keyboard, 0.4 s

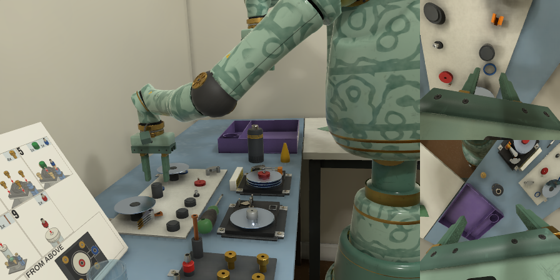R 153 85 1188, -1 100 -3, -75 -2 -66, 110. L -170 341 940, 0 100 0, -97 0 25, 44. Base. Camera 380, -2 25 97, 100 7 0

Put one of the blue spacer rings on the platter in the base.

L> f25
